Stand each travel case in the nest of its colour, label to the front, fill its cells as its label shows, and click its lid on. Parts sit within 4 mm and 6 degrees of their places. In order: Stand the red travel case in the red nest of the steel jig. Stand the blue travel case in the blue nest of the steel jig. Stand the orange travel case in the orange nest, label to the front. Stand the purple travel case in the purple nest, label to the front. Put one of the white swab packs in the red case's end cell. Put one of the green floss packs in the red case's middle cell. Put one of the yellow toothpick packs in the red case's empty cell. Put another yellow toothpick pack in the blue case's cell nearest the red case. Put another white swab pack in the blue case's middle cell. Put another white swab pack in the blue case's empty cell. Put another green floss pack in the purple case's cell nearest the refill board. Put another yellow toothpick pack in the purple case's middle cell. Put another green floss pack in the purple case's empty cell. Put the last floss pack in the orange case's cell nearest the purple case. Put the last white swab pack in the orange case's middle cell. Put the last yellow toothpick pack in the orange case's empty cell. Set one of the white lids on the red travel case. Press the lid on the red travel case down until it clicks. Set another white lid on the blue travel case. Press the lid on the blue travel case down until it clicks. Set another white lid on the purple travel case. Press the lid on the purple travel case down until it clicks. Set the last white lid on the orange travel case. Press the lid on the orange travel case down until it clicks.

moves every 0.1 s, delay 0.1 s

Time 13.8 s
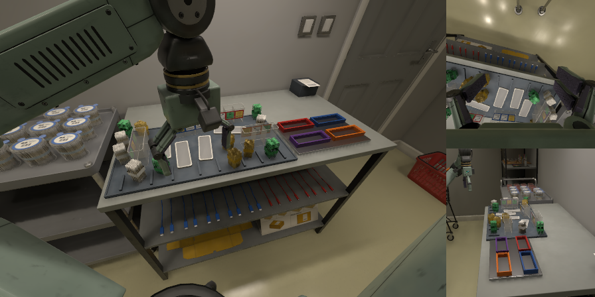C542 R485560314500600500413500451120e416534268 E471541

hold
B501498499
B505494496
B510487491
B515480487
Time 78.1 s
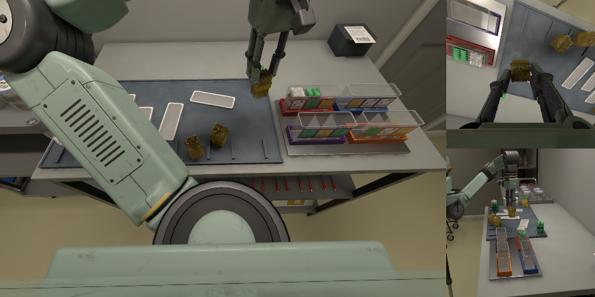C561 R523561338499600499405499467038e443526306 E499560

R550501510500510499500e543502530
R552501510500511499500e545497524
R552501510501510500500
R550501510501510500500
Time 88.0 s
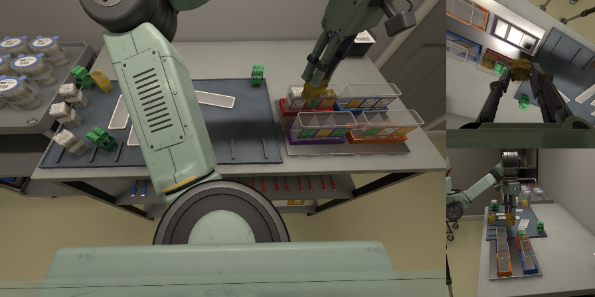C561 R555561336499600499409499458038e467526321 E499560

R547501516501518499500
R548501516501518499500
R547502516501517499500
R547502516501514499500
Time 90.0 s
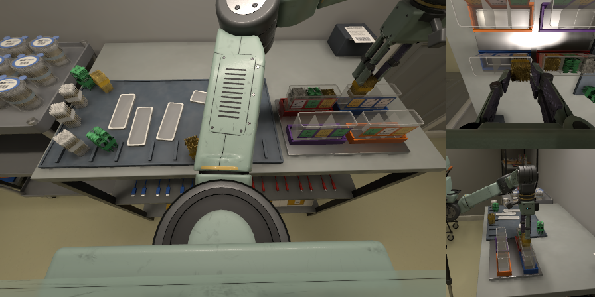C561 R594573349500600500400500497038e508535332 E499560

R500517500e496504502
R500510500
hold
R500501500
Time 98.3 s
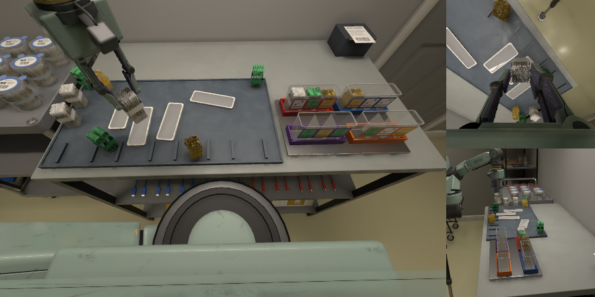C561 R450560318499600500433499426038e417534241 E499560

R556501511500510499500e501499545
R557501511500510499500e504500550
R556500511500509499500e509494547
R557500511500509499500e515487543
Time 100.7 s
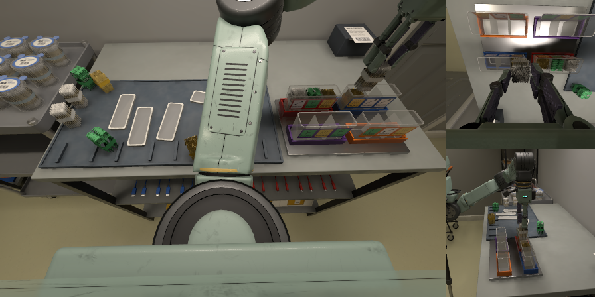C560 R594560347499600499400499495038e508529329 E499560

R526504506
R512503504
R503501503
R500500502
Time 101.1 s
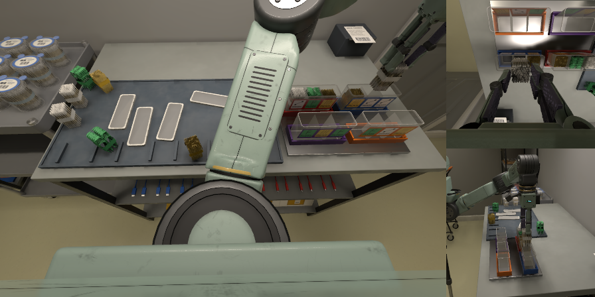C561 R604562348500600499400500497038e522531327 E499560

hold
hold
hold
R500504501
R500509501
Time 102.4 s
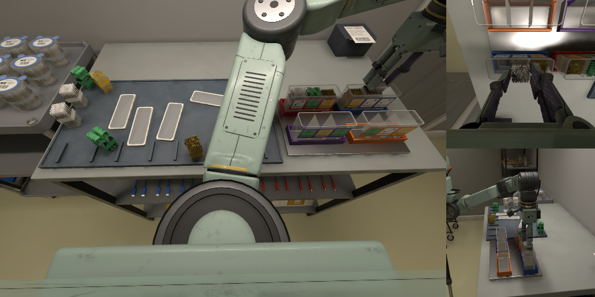C561 R604578349500600500400500497038e518537331 E499560

hold
hold
R500500501500500500511
hold
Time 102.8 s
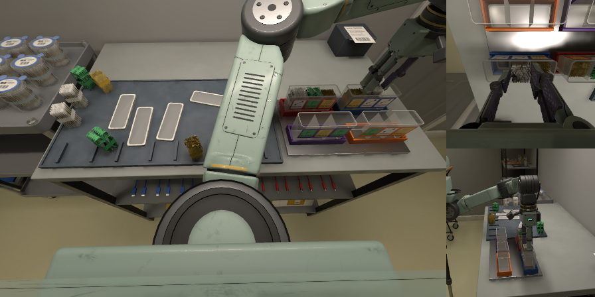C560 R604580350500600500400500497038e518539332 E499560

hold
hold
R499500500
R492497500
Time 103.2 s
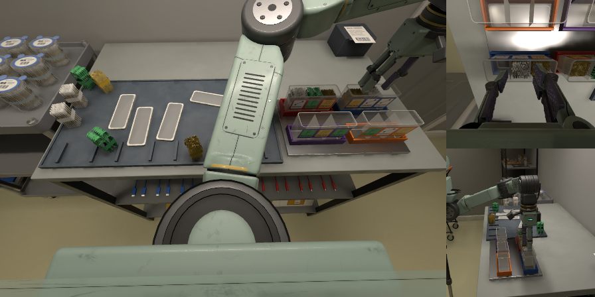C561 R604580350500600500400500497049e518539332 E499560

R482494500500499500506
R467494500500496500500
R453495501500493500500
R446496502500488500500
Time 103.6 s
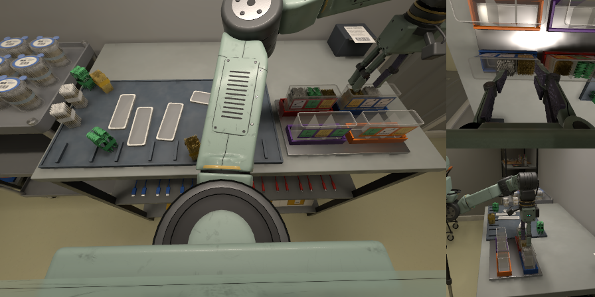C560 R594578350500600500400500493055e510537333 E499560

R444497501499483501500
R444498501499478501500e447491492
R445499501499475501500e447491488
R444499501499473500500e448491484
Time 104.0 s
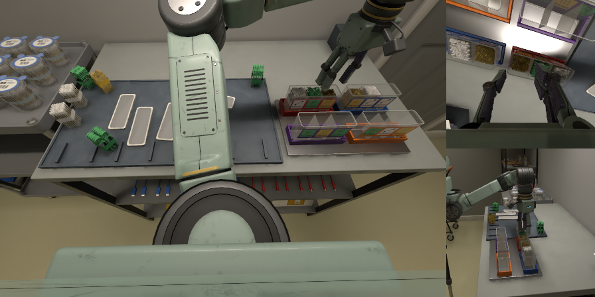C561 R570577350500600501406501466055e486535332 E499560

R445499501500472500500e449492481
R444499501500471501500e451502483
R445499501499472501500e455511485
R444501501499471501500e455508480
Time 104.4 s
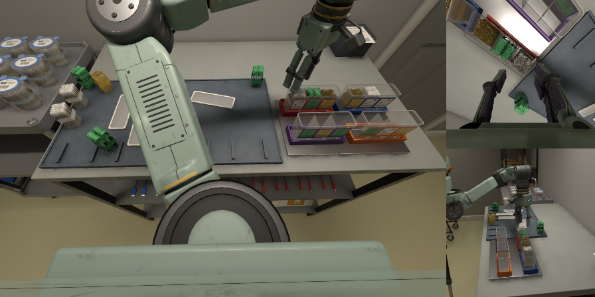C560 R546576350500600501428501431055e464533324 E499560

R445500501499471501500
R445499501499471500500
R446500501500472500500
R445500501500472501500
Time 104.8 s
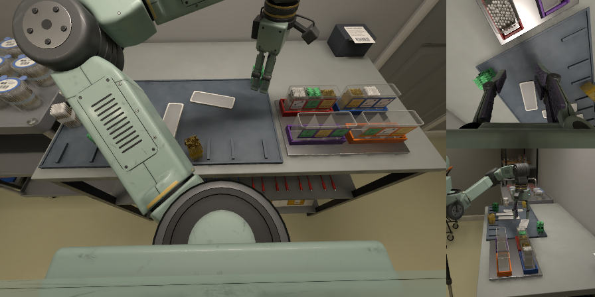C560 R523576350501600500463500407055e445535313 E499560

R444500501499472501500
R445500501499472501500
R445500501500472501500
R447500501500473500500
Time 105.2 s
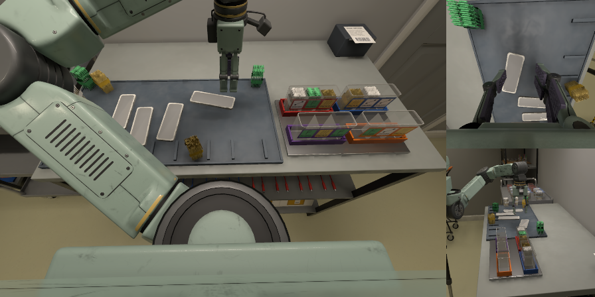C561 R499577350500600500505500400055e431535297 E499560

R445500501500472500500
R445500502500472501500
R445500502500472501500
R445500501500472501500
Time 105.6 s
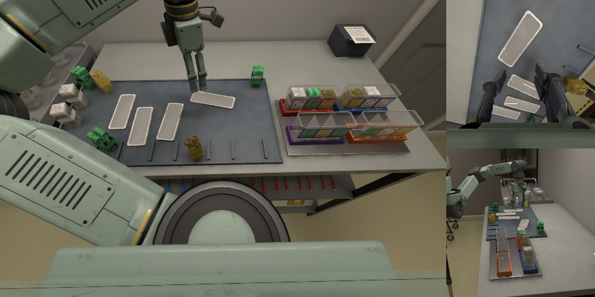C561 R475576351500600500546500411055e422535282 E499560

R446500501500472501500
R446500501500472501500
R444500501500472500500e497495477
R446500501500473500500e495504484
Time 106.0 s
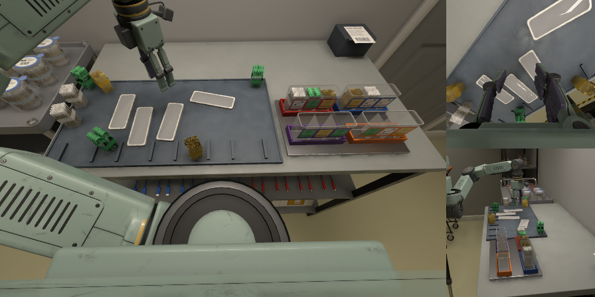C561 R451576351500600500578500438055e418535270 E499560

R445500501500471501500e492513490
R445501501500471501500
R446501501500472501500
R445500501500473501500
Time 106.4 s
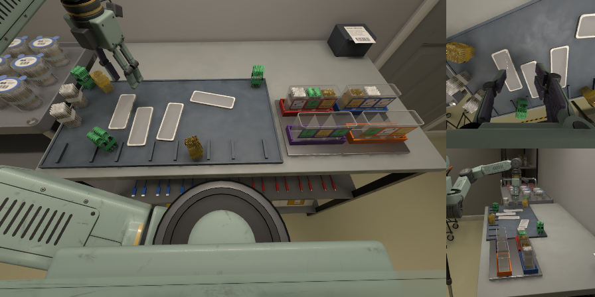C561 R427577351501600500597499476055e416537265 E499560

R446500502500474501500
R446501502500477501500
R445502501500481501500
R447503501500487500500
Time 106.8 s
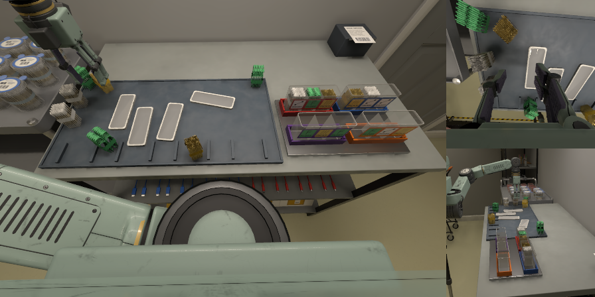C561 R403577351500600500599500513055e416538264 E499560

R451503502501492501500e502501513
R461503502501496501500
R475502502500499501500
R488503502500500501500
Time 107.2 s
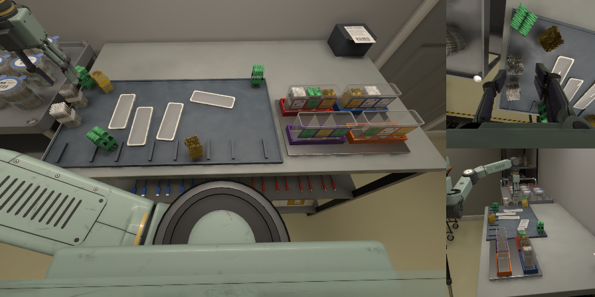C560 R384578351501600500597499524055e416539269 E499560

hold
hold
R501499500
hold
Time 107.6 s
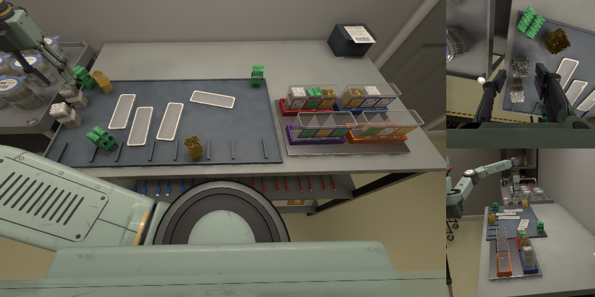C560 R382578351500600500597500524055e416539271 E499560

hold
R500505500
R500511500
R500513500
R500512500
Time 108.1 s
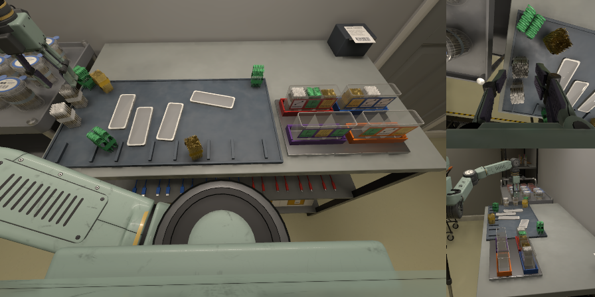C560 R382580351500600500597500524055e416540270 E499560

R500509500
R500506500
R500503500
hold
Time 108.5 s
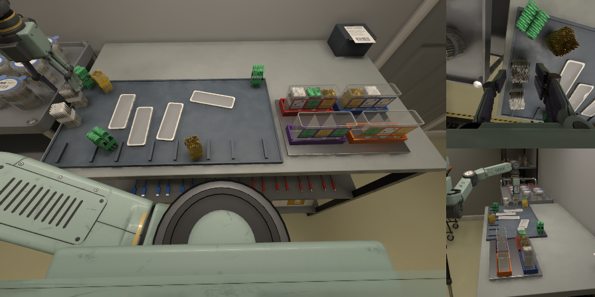C561 R382584351500600500597500524055e415542269 E499560

hold
R500500500500500500481
hold
hold
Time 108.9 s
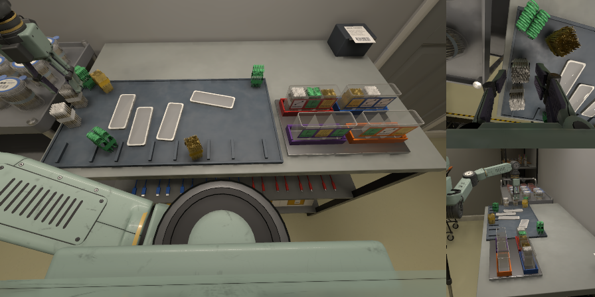C561 R382585351500600500597500524054e415542269 E499560

hold
hold
hold
R501495500
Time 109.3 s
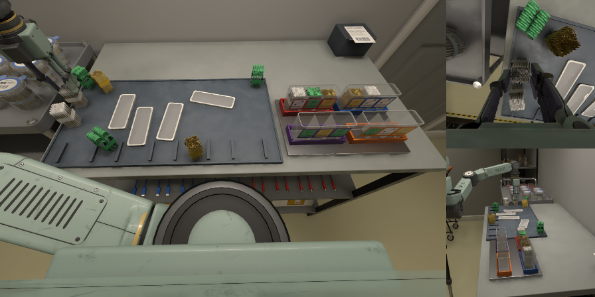C561 R382585351500600500597500524038e415542269 E499560

R503486500
R510476500
R521467500
R532465499
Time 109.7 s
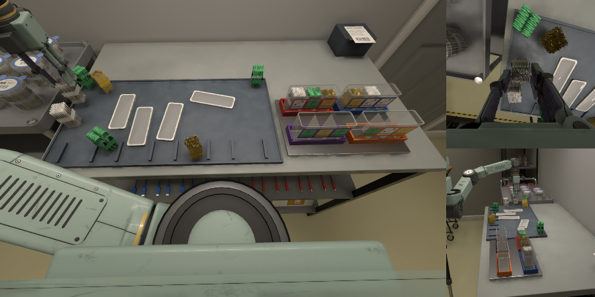C561 R385577351500600500597500524038e416539269 E499560

R542470499e504488494
R547478499e500497495
R550483500500501499500e499500497
R552487499e499502500
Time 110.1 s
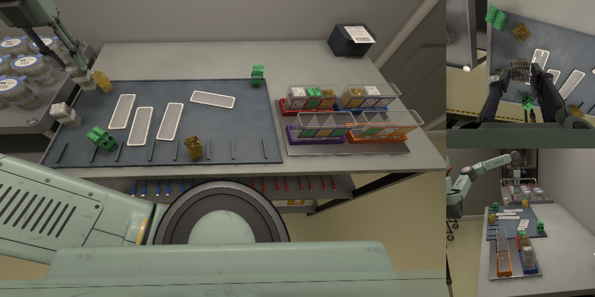C561 R404565351499600500597501524038e418534267 E499560

R553490499499502499500e501500502
R554493499e503495503
R554494499500502500500e502499506
R553496499e502500509
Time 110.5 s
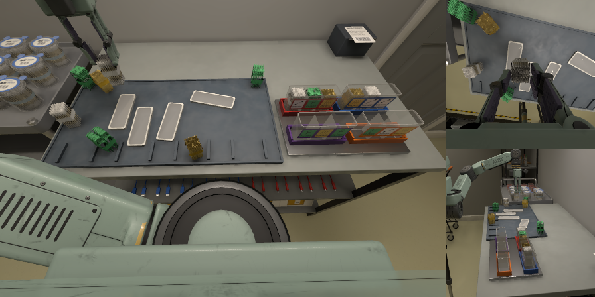C561 R427561351499600500598501522038e418533267 E499560

R554497500500502499500
R555498500
R556499499499502499500
R554500499e507498519
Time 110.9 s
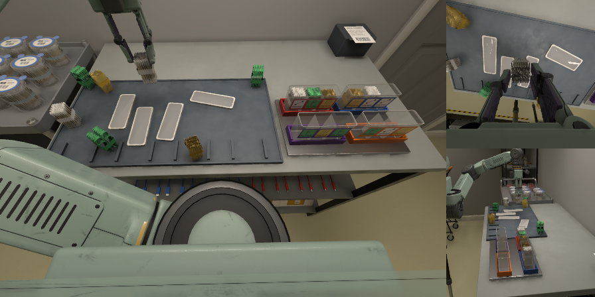C560 R451560351499600500598501519038e420531271 E499560

R554500499500502499500e508499521
R554500500e511494521
R554500500500501499500
R553500499500502499500
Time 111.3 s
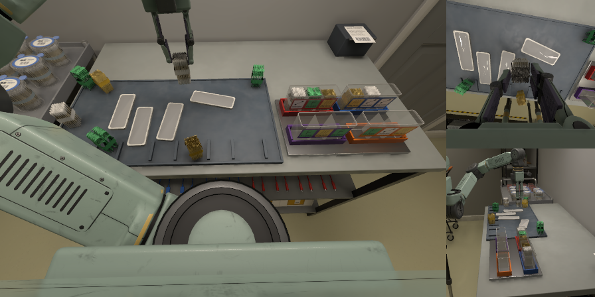C561 R474560351499600500599501517038e425529280 E499560

R553500499e517497528
R555500499500502499500e519502535
R554500500500502499500e522498532
R554500499e525499533
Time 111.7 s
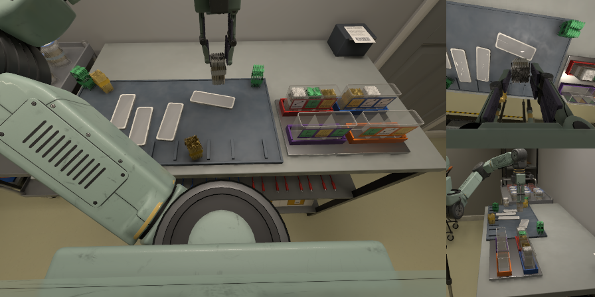C561 R498560350500600500599500514038e432526292 E499560

R554500499500502500500e528503536
R553500500e531499532
R553500500500501499500e533501531
R553500499500502499500e535505532
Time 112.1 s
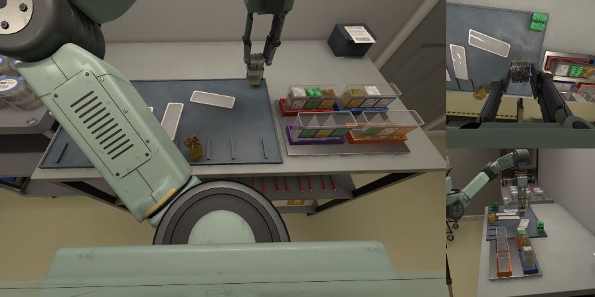C561 R521560350499600500599501512038e445525306 E499560

R555500499e540501529
R555500499501502500500e542497523
R554500499e544505525
R553500499500502499500e545507523
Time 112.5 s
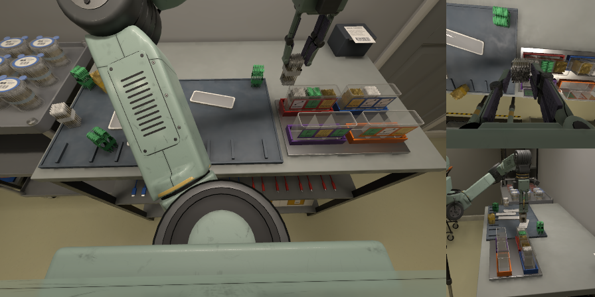C560 R545560350499600500600501509038e462526319 E499560

R554501499e547502517
R554500499501502499500
R553500499
R555501499501502500500
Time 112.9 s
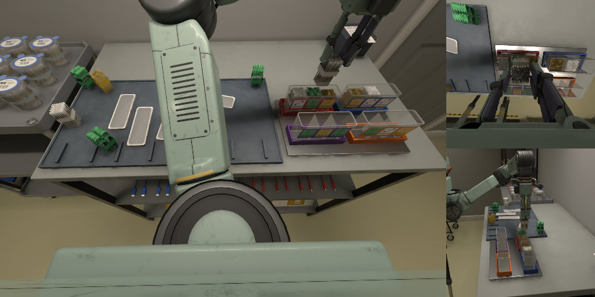C560 R568560350500600500600500507038e482527327 E499560

R555501500
R553500500501501499500
R554500500500501499500
R552502500500501499500
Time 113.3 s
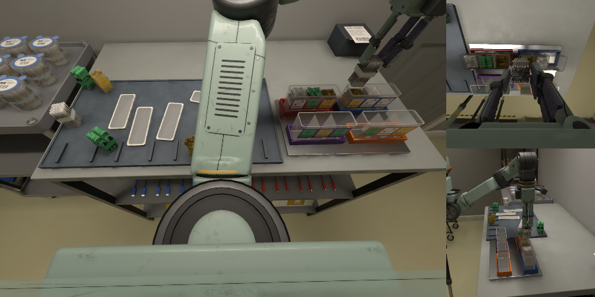C561 R592560350499600499600501505038e506526328 E499560

R552503500501501499500
R544503500
R532503500
R517502501
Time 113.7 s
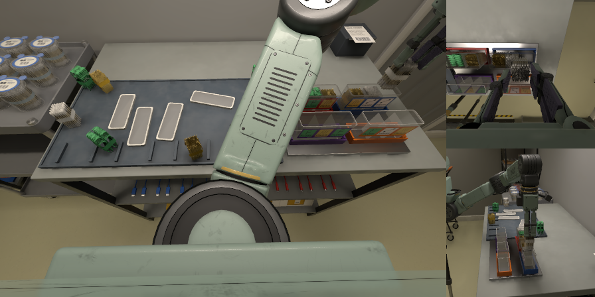C560 R612561349499600499600501504038e529529324 E499560

R506501501
hold
hold
hold
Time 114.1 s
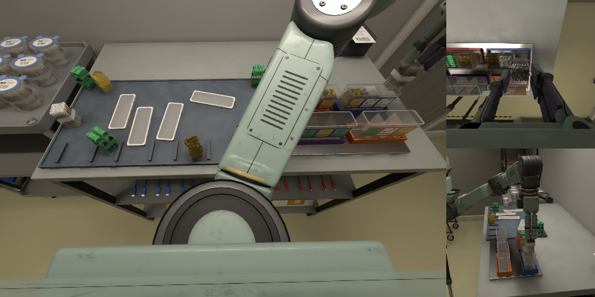C561 R615562349500600500600500504038e535530322 E499560

R502504500
R503508500
R502512500
R501514501
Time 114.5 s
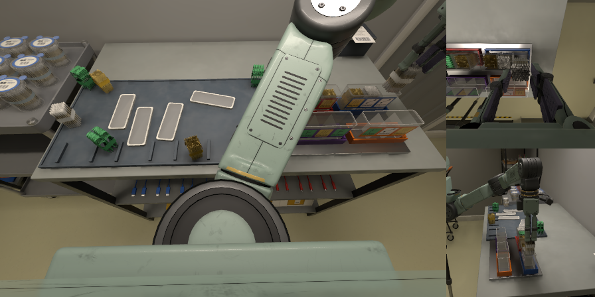C561 R616564349500600500600500504038e534531322 E499560

R500518501500501500500
R500522500
R500525500
R500525500
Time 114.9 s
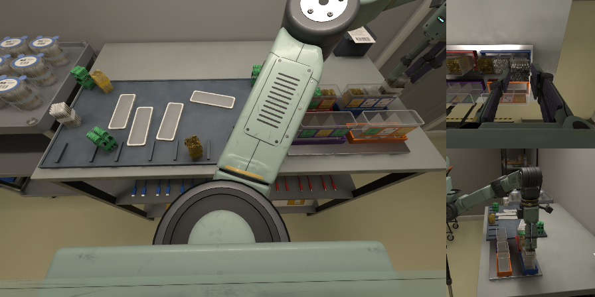C561 R616573349500600500600500503038e532534325 E499560

R500519500
R501511500
R500505500
hold
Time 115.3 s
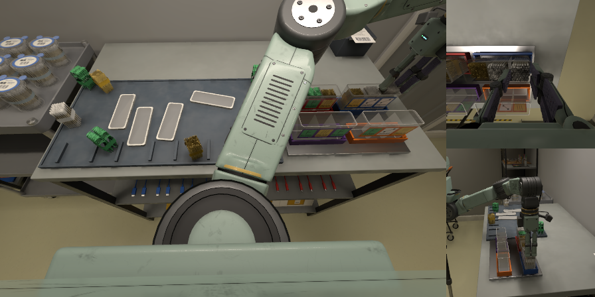C561 R616580349500600500600500503038e531537327 E499560

hold
R500500500500500500511
hold
hold
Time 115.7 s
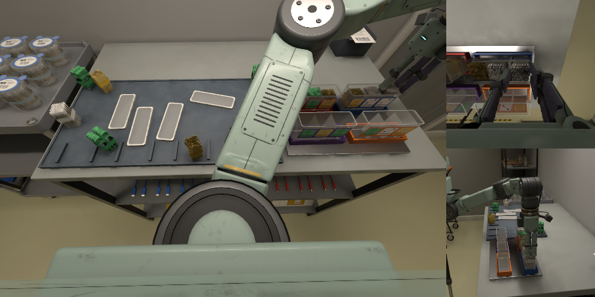C560 R616580349500600500600500503040e530537327 E499560

hold
hold
hold
R496498502
R490495504
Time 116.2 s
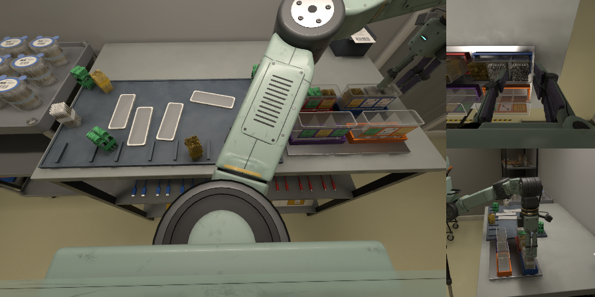C561 R616580349500600500600500503049e530537327 E499560

R479494507500504500506
R466494510500511500500
R456495513500519500500
R451496515499526500500
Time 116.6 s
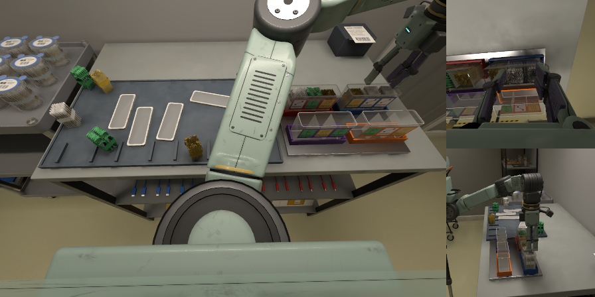C560 R605577353500600501600500492055e522536330 E499560

R451498515499529501500
R451499515500530501500e457508508
R453500515500530501500
R452500515499530501500
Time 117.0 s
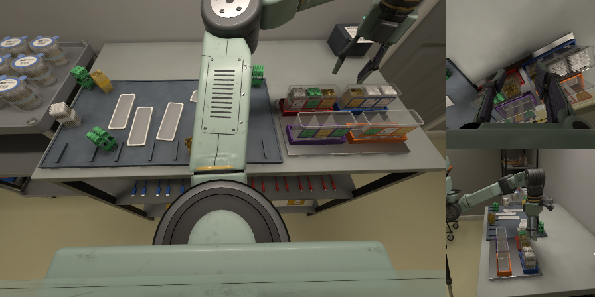C560 R584576359500600501587500451055e502537334 E499560

R451500515499530501500
R451500515500530500500
R453500515500530500500
R451501515500531501500
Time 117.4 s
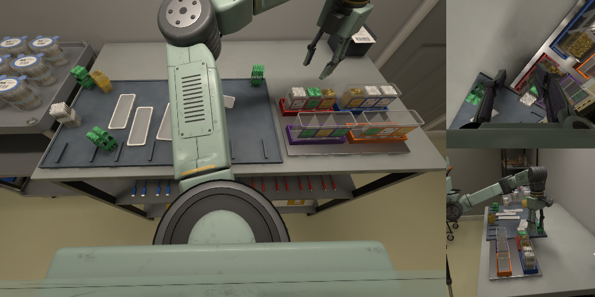C561 R563576365501600500557500418055e484540334 E499560

R451501515500531501500e464499490
R452501515499530501500e466497488
R452501515499528500500
R455503514500522500500e470501488
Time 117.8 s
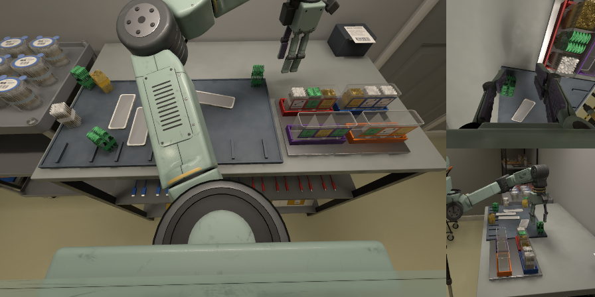C560 R541577372500600500515500401055e468542330 E499560

R462503512500514501500e475495486
R472502508500507501500e483495489
R485503505
R494502503
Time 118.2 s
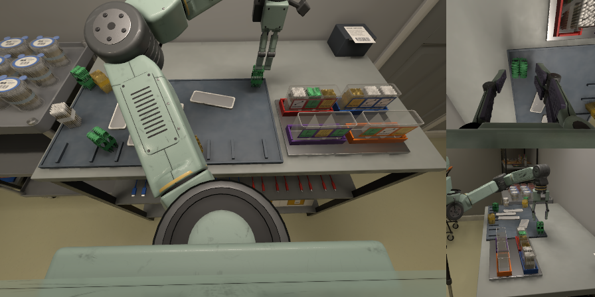C560 R527578376500600500497500400055e457542325 E499560

hold
hold
hold
R500506499500501500500
R500511499
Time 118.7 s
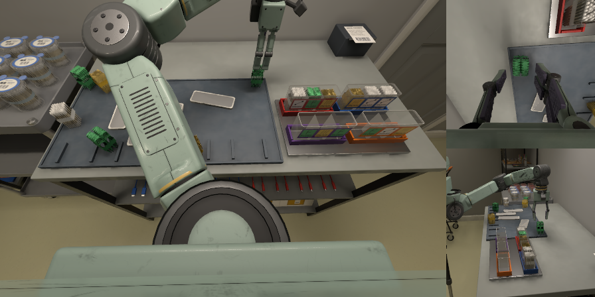C561 R526578377500600500497500400055e456542325 E499560

R500513500
R500512500
R500510500
R500506501500501500481
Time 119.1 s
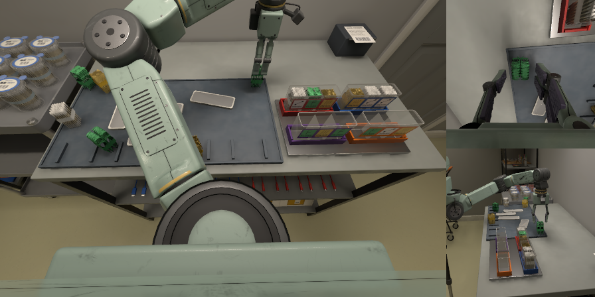C561 R526583376500600500496500400055e455544325 E499560

R500503500
hold
hold
hold
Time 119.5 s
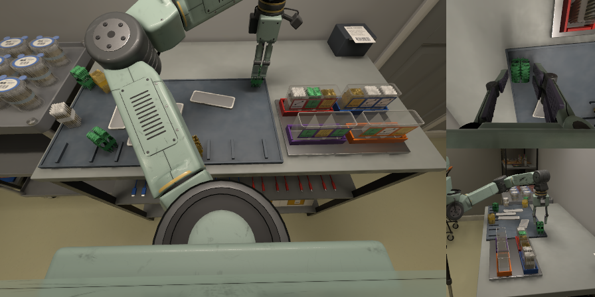C561 R526585376500600500495500400044e455545325 E499560

hold
R500498500
R500491500
R501481498
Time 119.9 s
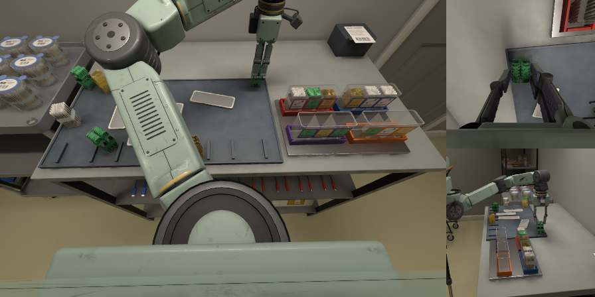C561 R526585376500600500495500400038e455545325 E499560

R504468493500504500500
R507459487500510500500
R510461479500519500500
R513468473500528500500
